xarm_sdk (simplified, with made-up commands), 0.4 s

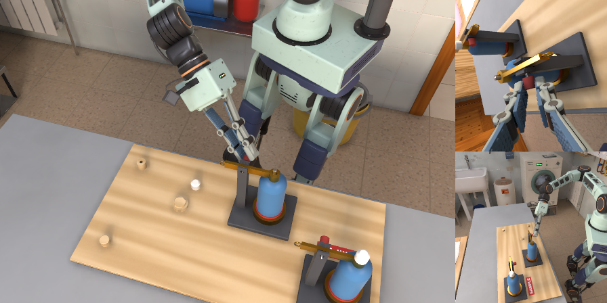R 413 137 1029, 8 75 -65, 30 -64 -71, 14. Camera 820 450 1687, -46 -41 -79, -66 75 0
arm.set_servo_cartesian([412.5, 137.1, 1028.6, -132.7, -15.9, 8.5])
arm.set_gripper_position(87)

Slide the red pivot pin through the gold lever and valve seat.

arm.set_servo_cartesian([417.1, 138.6, 1028.5, -132.7, -15.9, 8.4])
arm.set_gripper_position(43)
